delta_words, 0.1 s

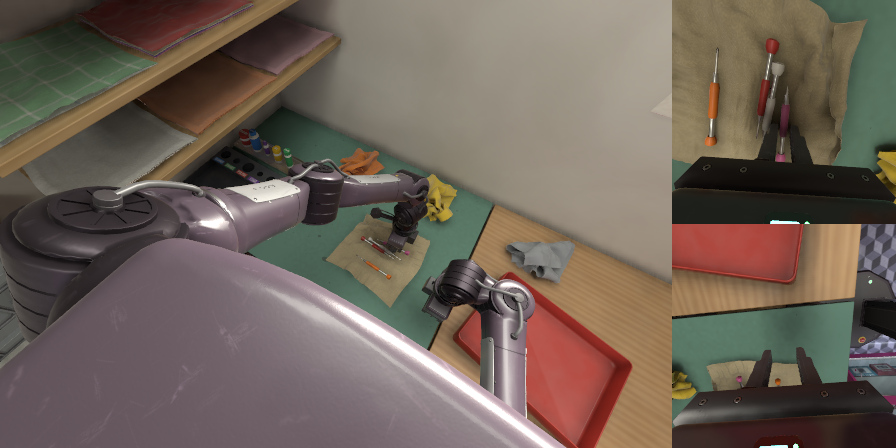R 246 696 177, 5 100 7, -57 9 -82, 34. L 191 793 383, 0 100 0, 48 0 88, 17. Base. Head 35 59. Camera 809, 0 86 51, 100 0 0

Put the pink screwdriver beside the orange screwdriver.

R right 0 tipaway 0 L right 0 tipaway 0 close 4 B500500500
